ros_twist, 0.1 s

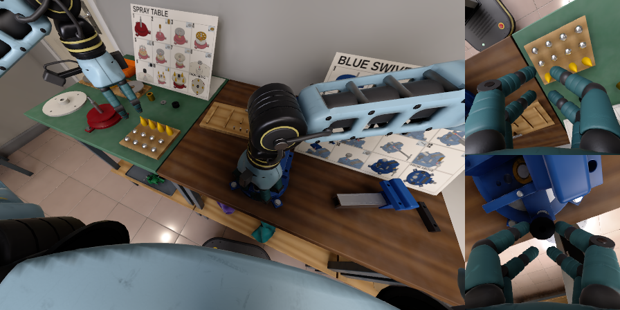R 281 -10 94, 0 0 -100, -56 -83 0, 29, tips 18 -23 130, 19 22 131, -19 13 128, -19 -13 128. L 399 350 181, 0 0 -100, 62 79 0, 16, tips 19 17 131, 19 -16 131, -19 -16 131, -19 16 131. Base. Camera 123 15 455, 55 10 -83, 19 -98 0

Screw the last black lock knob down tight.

right_twist: {linear: {x: 0.000, y: 0.000, z: 0.000}, angular: {x: 0.00, y: 0.00, z: 0.06}}
right_gripper: {position: 0.013}
right_thumb: {thumb_x: 0.000, thumb_y: 0.010, thumb_z: -0.005}
right_index: {index_x: 0.000, index_y: -0.012, index_z: -0.004}
right_middle: {middle_x: 0.000, middle_y: -0.029, middle_z: -0.004}
right_ring: {ring_x: 0.000, ring_y: 0.035, ring_z: -0.004}
left_twist: {linear: {x: 0.000, y: 0.000, z: 0.000}, angular: {x: 0.00, y: 0.00, z: 0.00}}
left_gripper: {position: 0.016}
left_thumb: {thumb_x: 0.000, thumb_y: 0.000, thumb_z: 0.000}
left_index: {index_x: 0.000, index_y: 0.000, index_z: 0.000}
left_middle: {middle_x: 0.000, middle_y: 0.000, middle_z: 0.000}
left_ring: {ring_x: 0.000, ring_y: 0.000, ring_z: 0.000}
cmd_vel: {linear: {x: 0.000, y: 0.000}, angular: {z: 0.00}}
